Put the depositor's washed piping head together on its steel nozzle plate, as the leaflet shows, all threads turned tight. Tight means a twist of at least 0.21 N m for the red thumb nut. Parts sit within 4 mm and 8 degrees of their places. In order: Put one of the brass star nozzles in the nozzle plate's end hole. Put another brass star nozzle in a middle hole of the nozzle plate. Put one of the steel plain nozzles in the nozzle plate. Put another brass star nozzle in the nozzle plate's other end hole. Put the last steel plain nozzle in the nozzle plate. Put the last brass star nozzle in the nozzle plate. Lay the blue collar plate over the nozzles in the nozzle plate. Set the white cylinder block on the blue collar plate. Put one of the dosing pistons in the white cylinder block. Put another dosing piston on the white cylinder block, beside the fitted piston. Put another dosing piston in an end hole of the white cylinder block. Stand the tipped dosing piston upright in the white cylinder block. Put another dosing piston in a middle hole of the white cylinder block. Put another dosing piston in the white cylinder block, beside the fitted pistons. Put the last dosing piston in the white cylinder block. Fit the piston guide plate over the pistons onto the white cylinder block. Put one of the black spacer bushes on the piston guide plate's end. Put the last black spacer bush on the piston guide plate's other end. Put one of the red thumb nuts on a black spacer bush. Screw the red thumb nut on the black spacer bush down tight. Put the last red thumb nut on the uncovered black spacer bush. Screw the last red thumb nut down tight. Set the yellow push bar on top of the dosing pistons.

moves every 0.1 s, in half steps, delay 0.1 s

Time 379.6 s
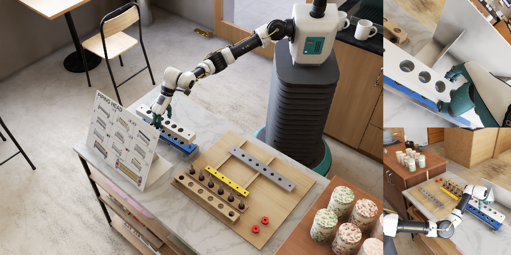C546 R447805551501600500435501424044t514516624i524576625m506576625r490542556l478541551e512780629

R503534503
R504538502
R504540502
R503528503t502518497i499491498m500492498r500501500
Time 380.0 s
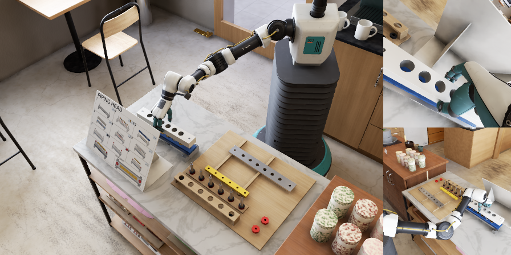C546 R447812551501600500435501424044t515516624i524576625m506576625r490542556l478541551e513783630

R504514505t501506500i500497500m500497500
R505504503t500499500i500501500m500501500r500499500
Rt500497500i500503500m500503500r500499500
Rt500495500i500505500m500505500
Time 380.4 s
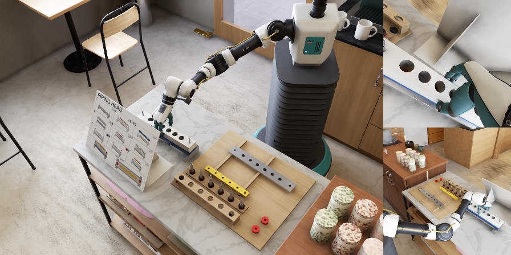C546 R447818551501600500435500424046t515515625i524577626m506577626r490543556l478541551e513785631

Rt500492500i500509500m500509500r500499504l500500503
Rt500494500i500507500m500507500l500499503
R503498503t500497500m500504500r500499507l501498506
Rl500499504
